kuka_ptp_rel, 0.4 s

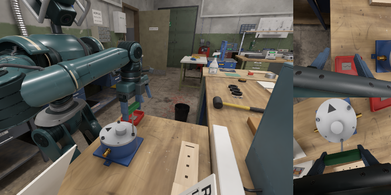R joints 86 49 -76 111 -89 101 -101, 423 -197 193, 0 0 -100, 28 96 0, 79. L joints 64 33 -68 122 -126 93 55, 429 65 132, 37 -17 -91, -41 -91 0, 66. Torso joints 441. Base. Camera 545 -623 443, -15 90 -40, 99 16 0

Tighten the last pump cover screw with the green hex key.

R: PTP_REL {A1 0.27, A2 -0.11, A3 -0.19, A4 0.14, A5 -0.03, A6 0.16, A7 -39.92}
R: GRIP(69.6)
L: PTP_REL {A1 0.32, A2 -0.06, A3 0.26, A4 0.06, A5 0.43, A6 0.32, A7 0.03}
SET_torso({t1 -3.0})
